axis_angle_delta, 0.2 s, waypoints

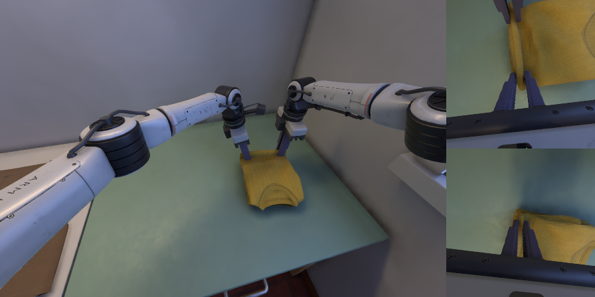R 631 -193 873, 2 0 -100, -98 -17 -2, 10. L 610 -61 872, 7 -30 -95, -99 -17 -2, 20. Base. Head 3 45. Camera 151 4 1360, 71 4 -71, 5 -100 0

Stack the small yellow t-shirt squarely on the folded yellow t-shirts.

right position: 0.3 0.0 0.1; rotation: 0.05 -0.89 -0.45 1.1; gripper: 2.6
left position: 0.2 0.0 0.1; rotation: 0.05 -1.00 0.00 1.0; gripper: 2.6
base: 0.0 0.0 0.0
head: 0.0 0.1
